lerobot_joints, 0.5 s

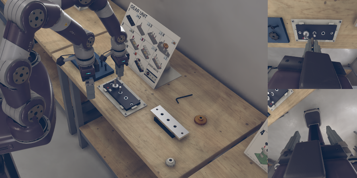R joints -36 -3 25 120 0 38 36, 285 -26 337, 0 0 -100, 0 -100 0, 94. L joints 7 43 26 86 -1 25 4, 472 243 143, 0 1 -100, 17 -99 -1, 11. Torso joints 885. Base. Camera 177 -1029 1256, 20 70 -68, 96 -27 0
{"right_j1.pos": -35.9, "right_j2.pos": -3.2, "right_j3.pos": 24.7, "right_j4.pos": 120.1, "right_j5.pos": -0.1, "right_j6.pos": 38.4, "right_j7.pos": 36.0, "right_grip.pos": 100, "left_j1.pos": 7.2, "left_j2.pos": 43.0, "left_j3.pos": 26.2, "left_j4.pos": 86.1, "left_j5.pos": -1.1, "left_j6.pos": 24.7, "left_j7.pos": 3.6, "left_grip.pos": 11, "t1.pos": 884.7, "forward.pos": 0.0, "left.pos": 0.0, "turn_left.pos": 0.0}

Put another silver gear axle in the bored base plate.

{"right_j1.pos": -36.0, "right_j2.pos": -3.3, "right_j3.pos": 24.7, "right_j4.pos": 120.2, "right_j5.pos": 0.0, "right_j6.pos": 38.4, "right_j7.pos": 36.0, "right_grip.pos": 100, "left_j1.pos": -0.5, "left_j2.pos": 53.5, "left_j3.pos": 26.3, "left_j4.pos": 78.1, "left_j5.pos": 0.0, "left_j6.pos": 22.1, "left_j7.pos": 10.3, "left_grip.pos": 1, "t1.pos": 884.7, "forward.pos": 0.0, "left.pos": 0.1, "turn_left.pos": 0.0}
